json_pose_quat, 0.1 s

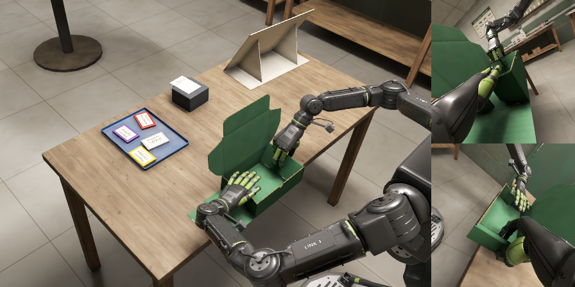R 480 -13 855, 1 2 -100, 3 100 2, 32, tips 15 26 124, 23 73 125, 6 73 125, -10 41 63, -21 39 57. L 465 209 807, -2 -53 -85, -24 82 -51, 28, tips 51 -106 74, 27 -144 97, 4 -153 102, -17 -144 97, -41 -128 76. Base. Camera -57 936 1921, 50 -53 -69, -70 -71 5
{"right": {"position": [0.480, -0.013, 0.855], "rotation": [0.007, 0.015, 1.000, 0.008], "gripper": 0.032, "thumb": [0.015, 0.026, 0.124], "index": [0.023, 0.073, 0.125], "middle": [0.006, 0.073, 0.125], "ring": [-0.010, 0.041, 0.063], "little": [-0.021, 0.039, 0.057]}, "left": {"position": [0.465, 0.209, 0.807], "rotation": [0.044, 0.113, -0.954, 0.273], "gripper": 0.028, "thumb": [0.051, -0.106, 0.074], "index": [0.027, -0.144, 0.097], "middle": [0.004, -0.153, 0.102], "ring": [-0.017, -0.144, 0.097], "little": [-0.041, -0.128, 0.076]}, "base": [0.000, 0.000, 0.000]}

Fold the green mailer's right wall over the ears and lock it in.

{"right": {"position": [0.479, -0.016, 0.853], "rotation": [0.003, 0.014, 1.000, -0.001], "gripper": 0.027, "thumb": [0.016, 0.028, 0.124], "index": [0.023, 0.069, 0.124], "middle": [0.006, 0.070, 0.124], "ring": [-0.010, 0.040, 0.062]}, "left": {"position": [0.463, 0.209, 0.798], "rotation": [0.041, 0.112, -0.955, 0.271], "gripper": 0.029, "thumb": [0.050, -0.105, 0.076], "index": [0.027, -0.143, 0.097], "little": [-0.040, -0.123, 0.085]}}
